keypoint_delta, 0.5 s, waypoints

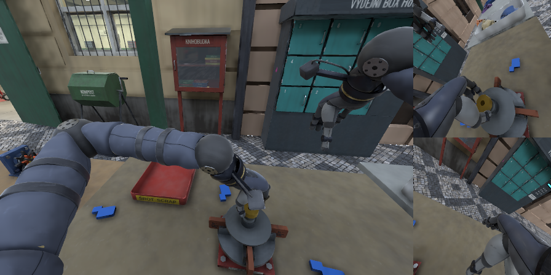R 304 203 381, 0 100 0, 34 0 94, 96, tips 15 -12 123, 21 106 124, 4 106 125, -13 107 122, -28 104 102. L 114 365 276, 0 100 0, -90 0 -43, 20, tips 15 -24 124, 15 -74 125, 6 -43 65, -10 -40 57, -21 -40 52. Base. Camera 1343, 0 48 88, 100 0 0

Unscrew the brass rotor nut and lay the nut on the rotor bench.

R501500500500500501500500501 L475480500512500510488500490t501482496i501513497m500499498r499498499l500498498 B500500500
